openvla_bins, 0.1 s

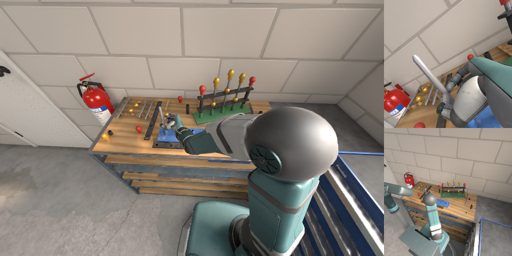R -152 -37 649, -92 -7 38, 31 -71 63, 2, tips 18 34 107, 19 56 108, 6 45 62. Base. Head 13 49. Camera 595, 0 -66 -75

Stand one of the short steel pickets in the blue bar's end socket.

128 129 128 128 128 128 0 127 127 128 128 128 128 128 128 128 128 128 128 128 128
